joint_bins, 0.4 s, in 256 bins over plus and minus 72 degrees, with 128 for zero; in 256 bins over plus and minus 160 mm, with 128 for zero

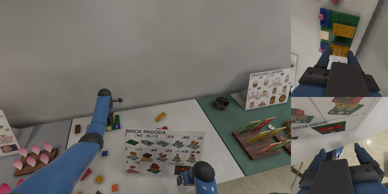R joints 2 -33 136 0 -103 0, 232 -221 79, 0 0 -100, -3 -100 0, 94. L joints 3 37 54 0 -92 100, 647 249 74, 0 0 -100, 97 22 0, 56. Torso joints 666. Base. Camera 110 0 852, 68 0 -73, 0 -100 0

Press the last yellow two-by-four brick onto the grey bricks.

128 129 128 128 128 128 255 128 130 117 128 137 128 126 128 128 128 128
